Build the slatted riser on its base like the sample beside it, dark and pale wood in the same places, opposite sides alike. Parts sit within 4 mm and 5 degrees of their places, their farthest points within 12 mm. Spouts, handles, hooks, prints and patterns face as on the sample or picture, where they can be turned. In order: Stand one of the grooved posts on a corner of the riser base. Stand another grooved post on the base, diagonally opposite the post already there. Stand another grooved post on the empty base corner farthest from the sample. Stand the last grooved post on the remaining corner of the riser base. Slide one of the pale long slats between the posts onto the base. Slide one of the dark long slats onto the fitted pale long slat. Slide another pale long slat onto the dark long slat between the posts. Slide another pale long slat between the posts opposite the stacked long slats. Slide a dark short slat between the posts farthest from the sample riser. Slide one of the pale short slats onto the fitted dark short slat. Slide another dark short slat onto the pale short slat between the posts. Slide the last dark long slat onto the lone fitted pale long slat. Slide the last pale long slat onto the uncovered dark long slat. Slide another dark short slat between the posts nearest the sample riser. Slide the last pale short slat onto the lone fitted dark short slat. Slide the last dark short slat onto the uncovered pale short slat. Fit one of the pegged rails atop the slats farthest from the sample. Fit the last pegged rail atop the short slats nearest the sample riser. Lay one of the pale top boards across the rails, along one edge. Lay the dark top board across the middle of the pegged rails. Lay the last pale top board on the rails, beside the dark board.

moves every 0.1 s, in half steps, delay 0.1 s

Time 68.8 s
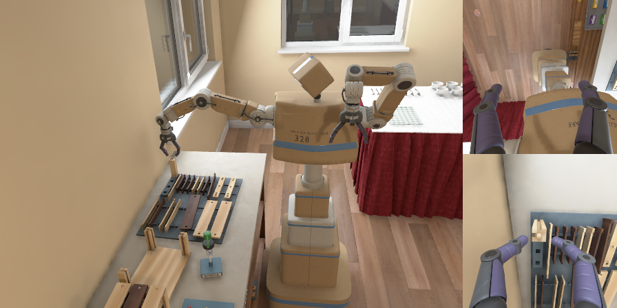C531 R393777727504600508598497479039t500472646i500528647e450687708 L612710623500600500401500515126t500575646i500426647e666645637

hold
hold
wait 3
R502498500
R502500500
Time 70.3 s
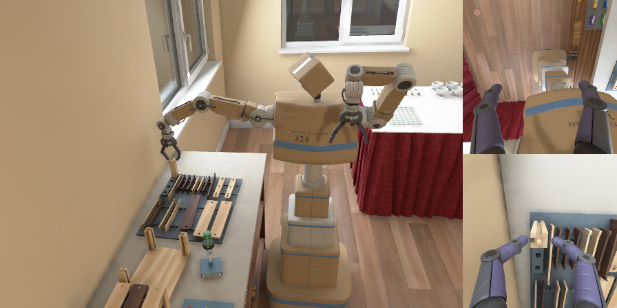C531 R393784726504600508598498479039t500472646i500528647e449690709 L612710623500600500401500515126t500575646i500426647e666645637

R504508503
hold
hold
hold
Rt500512500i500488500
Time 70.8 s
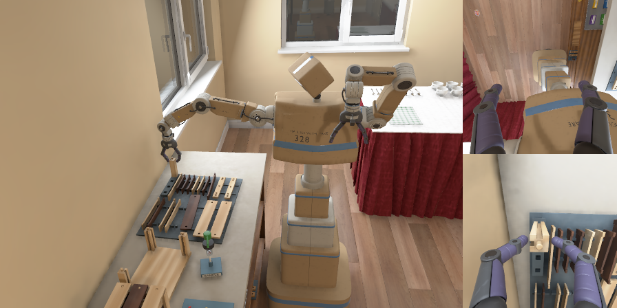C531 R393786727503600508598498479039t500472646i500528647e448692709 L612710623500600500401500515126t500575646i500426647e666645637

Rt500508498i500489498
Rt500504500i500496500
Rt500506498i500493498
Rt500518494i500477491
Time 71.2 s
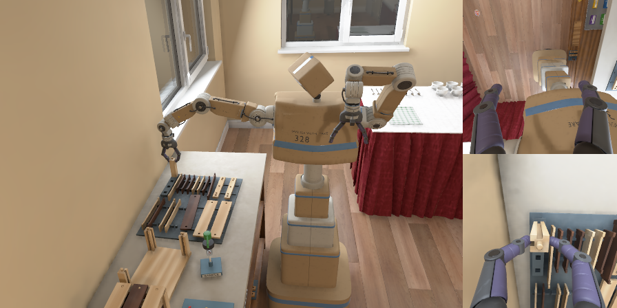C531 R393786727503600508598498479026t500478646i500521647e448692709 L612710623500600500401500515126t500575646i500426647e666645637

Rt500528487i500463480
R502492500t500529485i500459476
R502486500
R502478500t500527486
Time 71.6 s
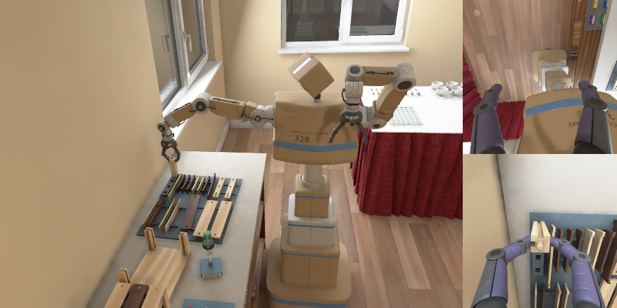C531 R393785726503600508598498479022t500482645i500520646e449692709 L612710623500600500401500515126t500575646i500426647e666645637

R504470501
R504470501
R504476503
R502484502
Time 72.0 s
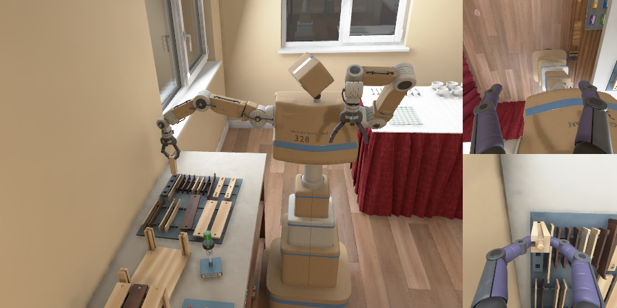C531 R393780726503600508598498479022t500482645i500520646e449688708 L612710623500600500401500515126t500575646i500426647e666645637

hold
hold
R504496501
hold
R504486501
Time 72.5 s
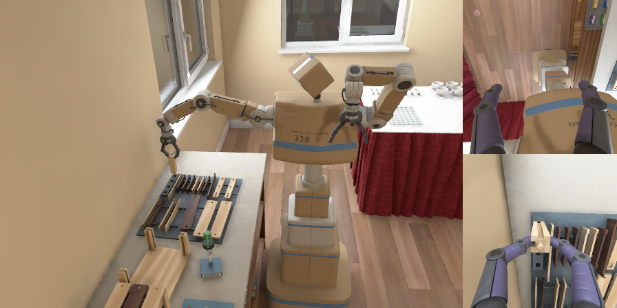C531 R393780726503600508598498479022t500482645i500520646e450688708 L612710623500600500401500515126t500575646i500426647e666645637

R506468499
R513446488
R523426474
R537416456
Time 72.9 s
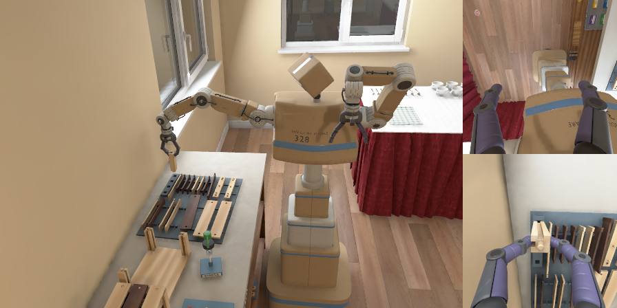C531 R395772725503600508598499479022t500482645i500520646e453679707 L612710623500600500401500515126t500575646i500426647e666645637

R551414437
R562420423498500498500
R568428416
R570438412
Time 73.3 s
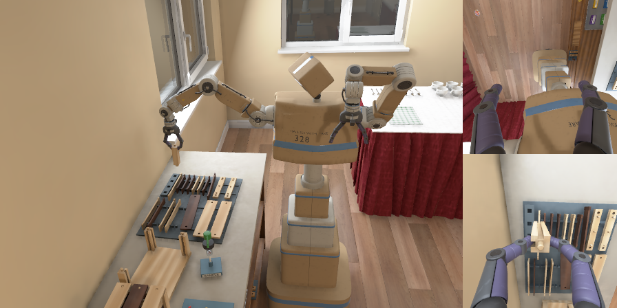C531 R405755711503600508598499479022t500482645i500520646e463660701 L612710623500600500401500515126t500575646i500426647e666645637

R574444406498502498500
R576452403497502495500e548454483
R576458403e532474512
R574464406498502498500e515490527
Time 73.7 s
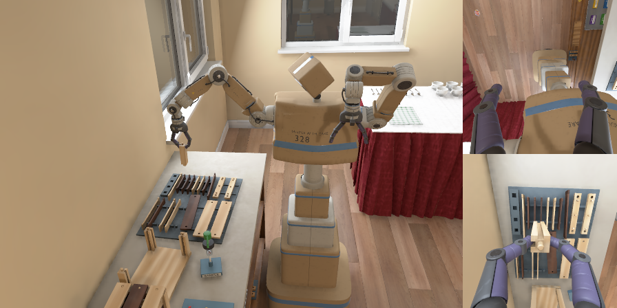C531 R421745690504600508598498479022t500482645i500520646e474649698 L612710623500600500401500515126t500575646i500426647e666645637

R568474414498502498500e505498517
R559484426e495504507
R546494442e487512504
R535502458498502498500e481514502
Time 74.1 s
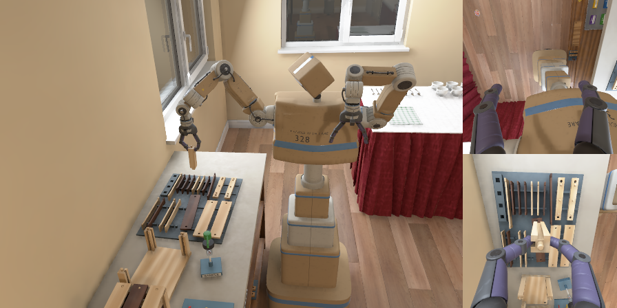C531 R432740675505600508598497478022t500482645i500520646e475649701 L612710623500600500401500515126t500575646i500426647e665645637

R521508476e482516500
R512508490e485512501
hold
R504496501
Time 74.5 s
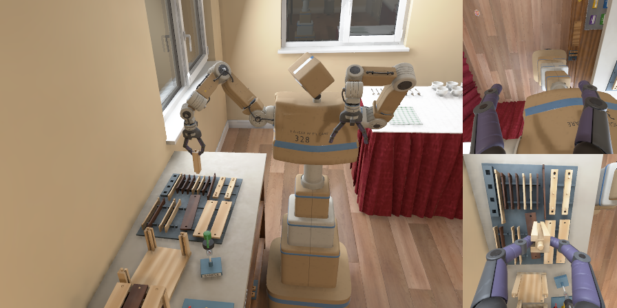C531 R437742668506600507597496477022t500482645i500520646e472652702 L612710623500600500401500515126t500575646i500426647e666645637

Rt500527487i500459476
hold
R502498502
B503500500
B507500500
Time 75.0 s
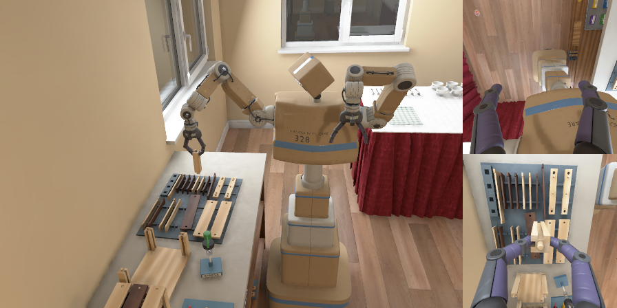C531 R437742668506600507597496477022t500482645i500520646e472652702 L612710623500600500401500515126t500575646i500426647e665645636

B511500500
B514500500
B518500499
B522500499
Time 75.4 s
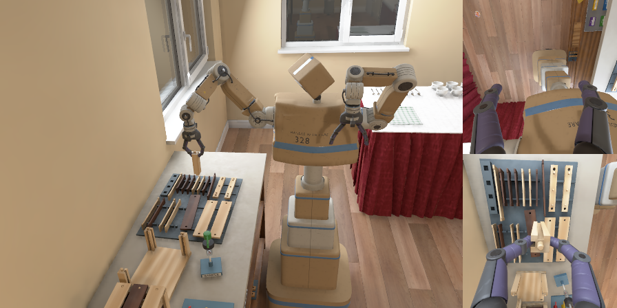C531 R436742663506600507597496477022t500482645i500520646e471652696 L611710618500600500401500515126t500575646i500426647e664645630

B525500499
B528500500
B531499500
B535499499
